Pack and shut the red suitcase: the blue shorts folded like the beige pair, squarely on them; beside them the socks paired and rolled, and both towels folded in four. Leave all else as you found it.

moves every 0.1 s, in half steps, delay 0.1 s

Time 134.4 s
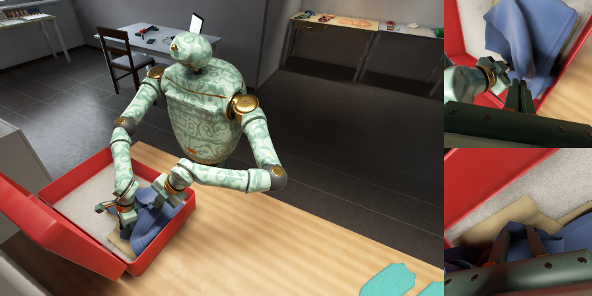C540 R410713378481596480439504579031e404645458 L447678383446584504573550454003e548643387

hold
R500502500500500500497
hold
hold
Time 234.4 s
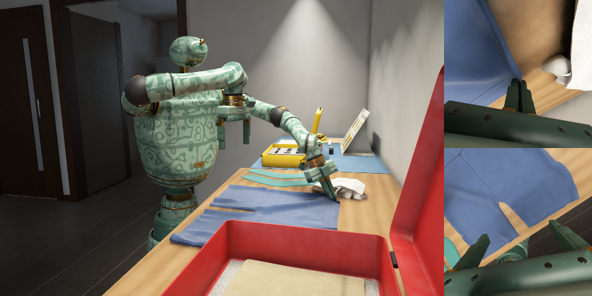C510 R509547524500600500430500428110e438502513 L601604554538590481590468530003e566535633

L499500499500498500500 B497509494
B498508494
L499498499500496500500 B498508494
B498507494
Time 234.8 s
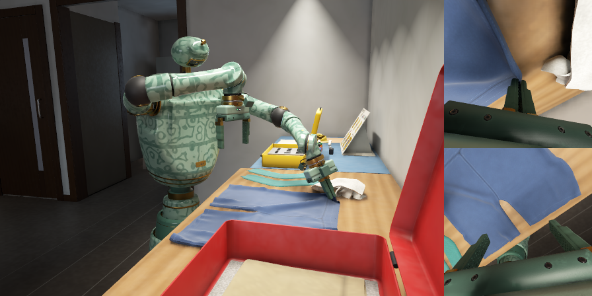C510 R508547526500600500429500430110e437502517 L601604554539590481590468530003e568535633

L500498500500498500500 B498506495
B498506496
L499500499500498500500 B498505496
L500500500 B499504496
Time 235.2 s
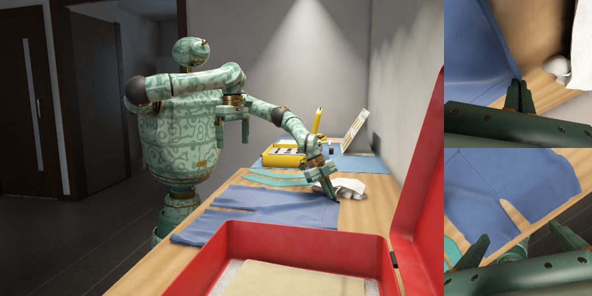C510 R508547528500600500428500431110e437502520 L601604554539590481590468530003e568535633

B499504497
L499498499500498500500 B499504498
B499503498
hold
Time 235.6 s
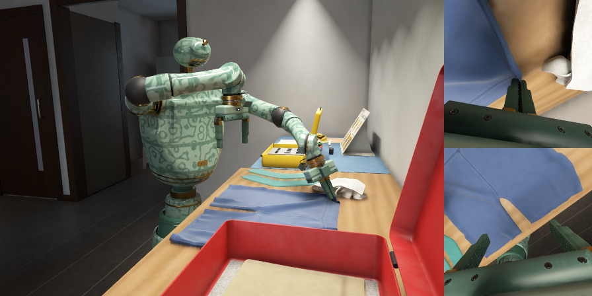C510 R508547529500600500427500431110e436502521 L601604554539590481590468530003e569535633

hold
hold
hold
hold
R502514532500494500494
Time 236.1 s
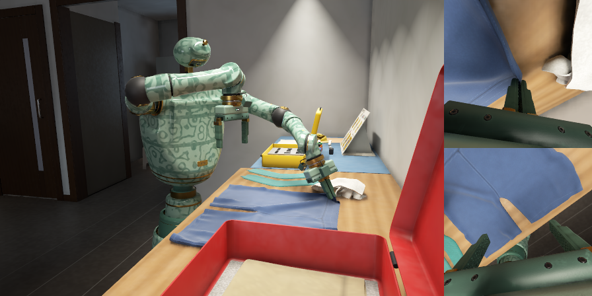C510 R508547529500600500427500431110e436502522 L601604554539590481590468530003e569535633

R505530565500490500488
R505536579500488500500
R505536576500488500493
R505536576501486499500
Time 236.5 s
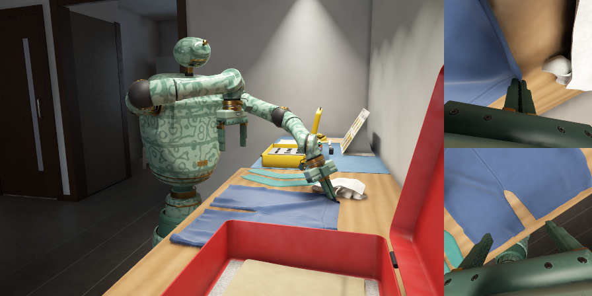C510 R509552539500600499431499427098e439505522 L601604554539590481590468530003e569535633

R505536576501486499494
R505536576501488501500
R503536578501488501494
R503536578501488499500
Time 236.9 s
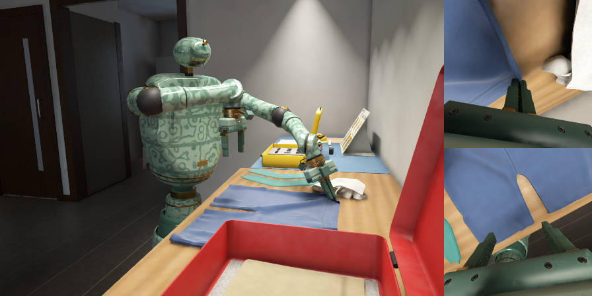C510 R510560555500600500439499421085e445511523 L601604554539590481590468530003e569535633

R505536576501488499494
R505536576500486500500
R505536576500486500494
R505534576501488499500
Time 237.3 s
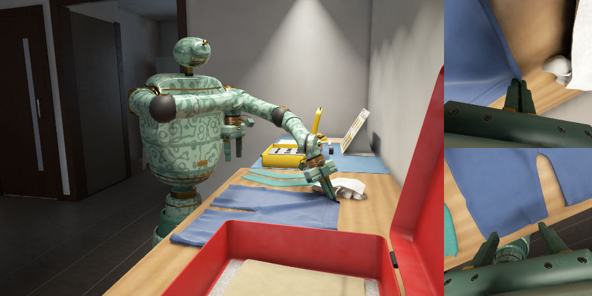C510 R511569572500600499447499415073e454516527 L601604554539590481590468530003e569535633

R505534576501488499494
R505536576501488501500
R506538572500488500500
R506544555501492499500
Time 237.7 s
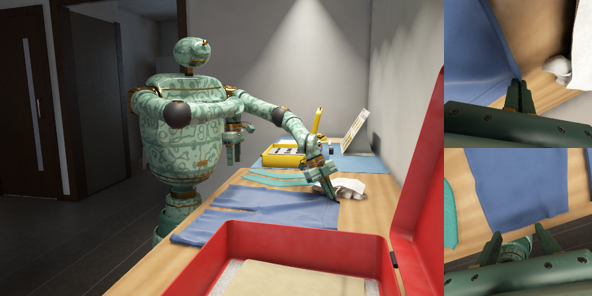C510 R512577588500600500455500411061e465522534 L601604554539590481590468530003e569535633

R508552538
R508558529
R506558528
R506556528
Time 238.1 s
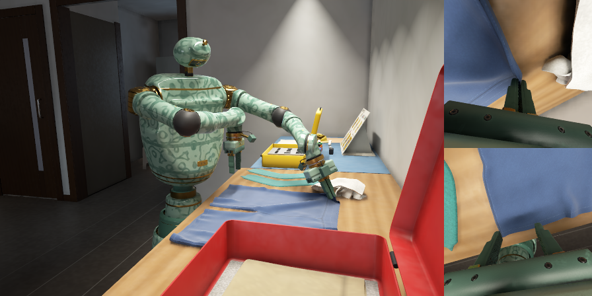C510 R514588598500600500458500409061e470530540 L601604554539590481590468530003e569535633

R506556528e509544528
R508556529
R506554528
R503538517
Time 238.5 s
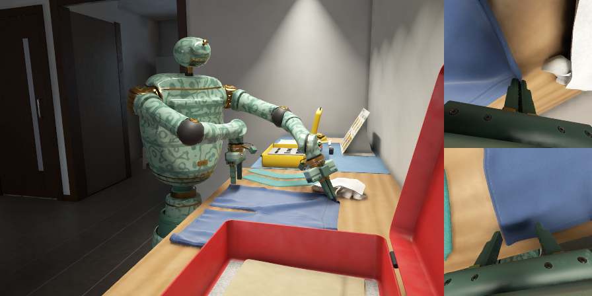C510 R515601604500600500458500409061e473539546 L601604554539590481590468530003e568535633

R500520506
R499512501
R500512500
R500512500
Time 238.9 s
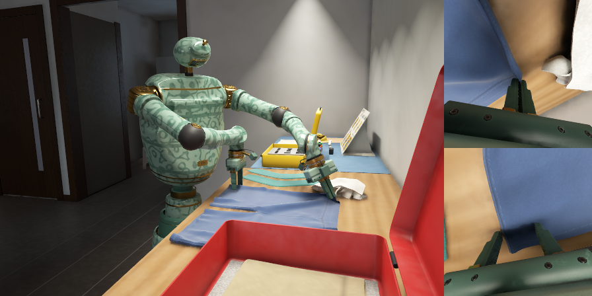C510 R516607606500600500458500409061e473543548 L601604554539590481590468530003e568535633

R499512501
R499506501500500500497
R499506501500500500509
hold
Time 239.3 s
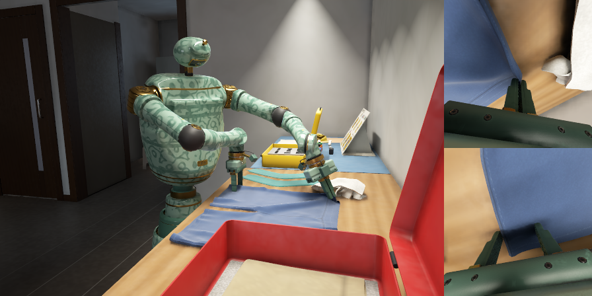C510 R516608606500600499458499409058e473543549 L601604554539590481590468530003e568535633

hold
hold
hold
hold
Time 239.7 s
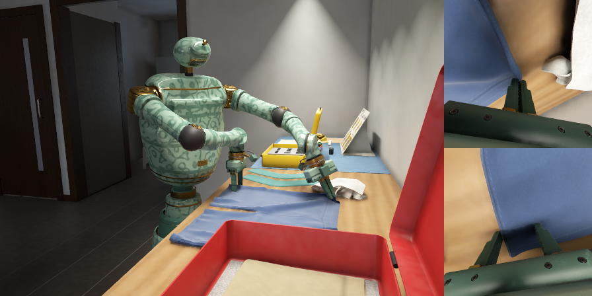C510 R516608606500600499458499409060e473543549 L601604554539590481590468530003e568535633

hold
R499506499503500500496
R497506497503500500490
R498506496
R498506496501500499496
R497506494
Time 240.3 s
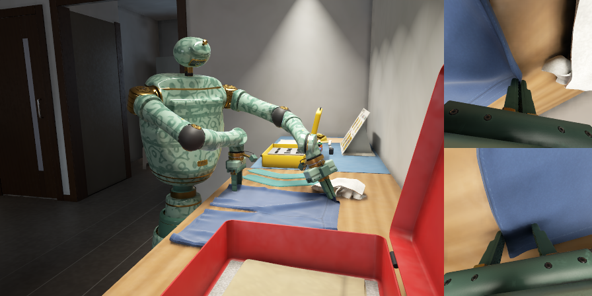C510 R516608605500600499458499409050e473543549 L601604554539590481590468530003e568535633

R496506496503500500495
R497506494
R497506497501500499495
R497506494
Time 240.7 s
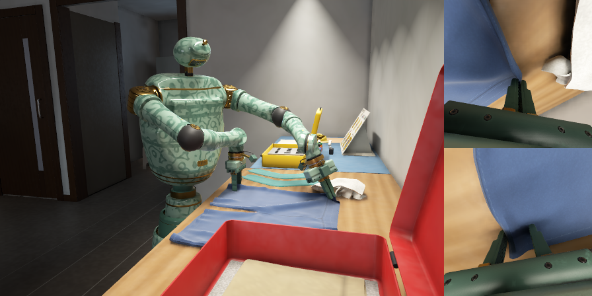C510 R515608605500600500458500409041e472543548 L601604554539590481590468530003e568535633

R497506494500500500495
R497506494
R496506496501500501495
R496506493
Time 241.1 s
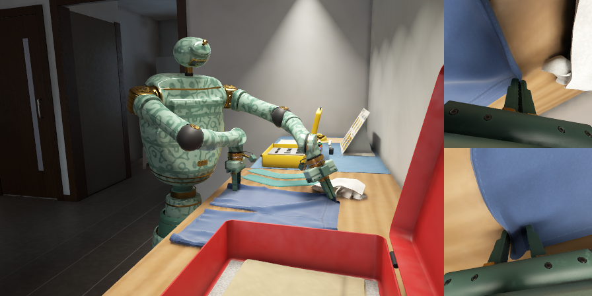C510 R515608604500600499458499409030e472543547 L601604554539590481590468530003e568535633

R497506494501502499495
R497506494
R496506496500500500494
R496506496
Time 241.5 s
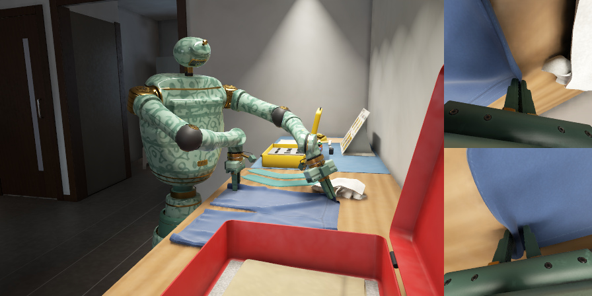C510 R515608603501600500458500409021e471543546 L601604554539590481590468530003e568535633

R496506496501500501495
R496506493
R497506494500500500497
R497506494
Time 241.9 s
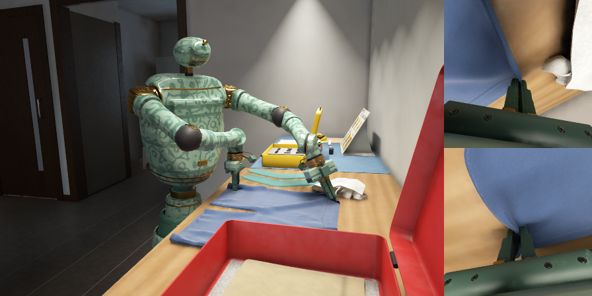C510 R514608602500600500458500409011e470543546 L601604554539590481590468530003e568535633

R496506493
R496506493
R496506493
hold
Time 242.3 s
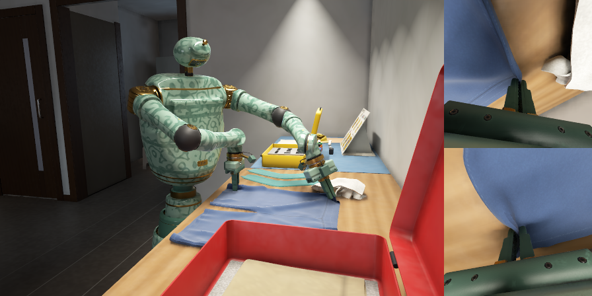C510 R514608601500600500458500409008e469543545 L601604554539590481590468530003e568535633

R497506497
hold
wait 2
R496490493 L497490494497496500500
R494474486 L494482486494492500500
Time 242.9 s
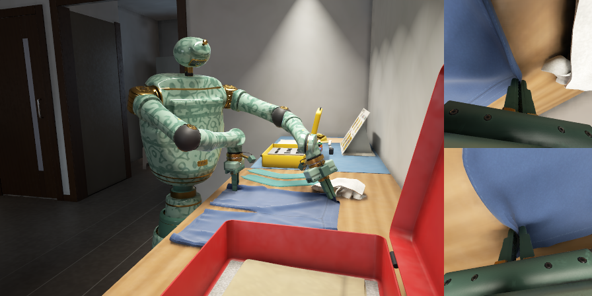C510 R514608601500600500458500409007e469543545 L601604554539590481590468531003e568535633

R494464483500500500495 L492478482493490502500
R493462485 L493478485493488502500
R495462485 L494478486493488502500
R497462486 L494478486493490502500
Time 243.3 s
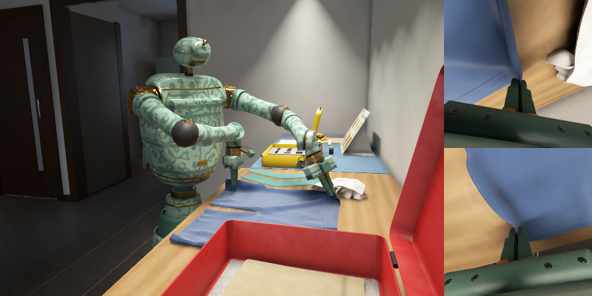C510 R512601598500600500458500409003e468539541 L600600551540590479587470539003e568534632

R495464485 L493478485493490502500
R494464486 L493478485493490502500
R495462487 L495478485493490502500
R495462487 L495478485493490502500
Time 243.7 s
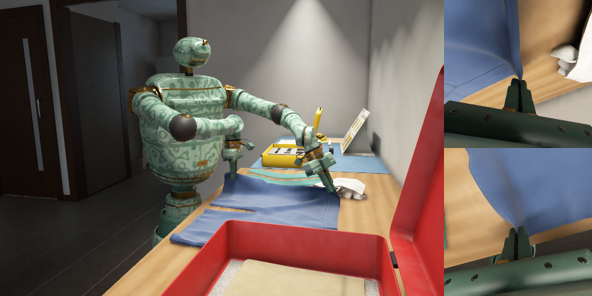C510 R512593594500600500458500409003e467533538 L599595547540589478584474547003e567532630

R494462486 L493480485493490502500
R494462486 L493480485493490502500
R494464486 L494478486493488502500
R497464486 L494478486493488502500
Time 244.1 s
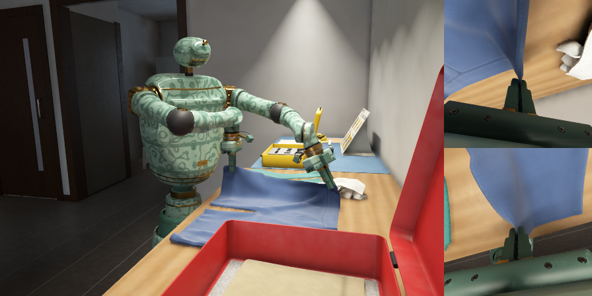C510 R511585591500600500458500409003e465528535 L597591544541588476581477554003e565530628

R494462486 L493478485493490502500
R495464487 L494480486493492502500
R497478492 L497486492496494502500
hold
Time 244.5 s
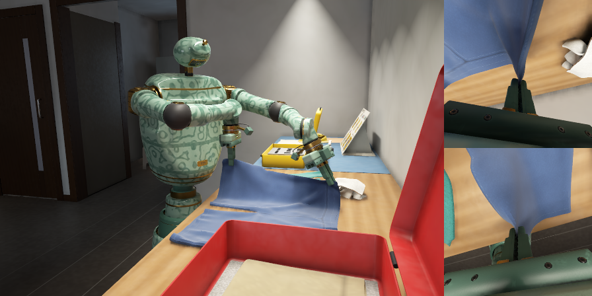C510 R510577588500600500458500409003e463523533 L596587541541588475577481561003e564528626

hold
hold
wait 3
B502495501
B506485504
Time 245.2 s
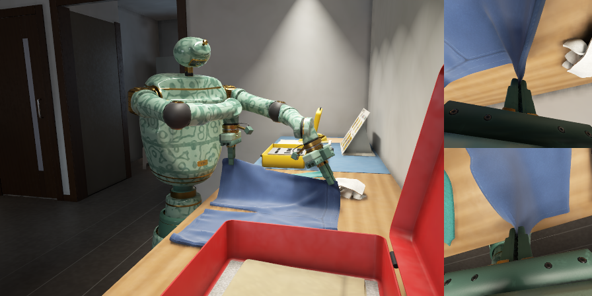C510 R510577588500600500458500409003e463522533 L596587541541588475577481562003e563528625

L497500497 B510473508
B514463512
B518455514
B520449515
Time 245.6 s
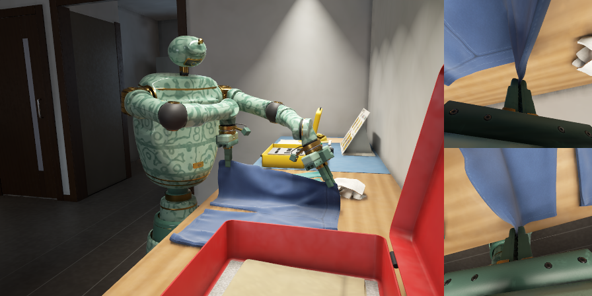C510 R505577577500600500461500408003e461522523 L593587532542588476575481564003e559528617

B520447516
B520448516
B519452515
B516459512
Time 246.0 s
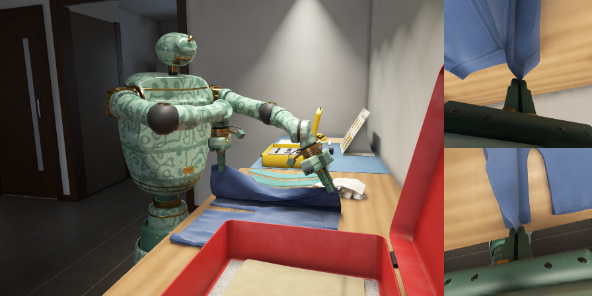C510 R498577558500600500465500406003e456522502 L588587517543588478572481567003e550528601

B512469509
B507481506
hold
hold
